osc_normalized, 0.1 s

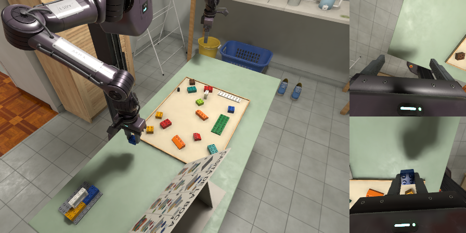R 209 -496 100, 0 1 -100, -98 21 0, 31. L 403 280 178, 0 0 -100, 0 -100 0, 110. Base. Camera 478 -962 795, -14 66 -74, 97 22 1

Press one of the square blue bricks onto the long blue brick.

[-0.060, -0.133, 0.012, -0.004, -0.001, -0.031, 1.00, 0.000, 0.000, 0.000, 0.000, 0.000, 0.000, -1.00, 0.000, 0.000, 0.000]
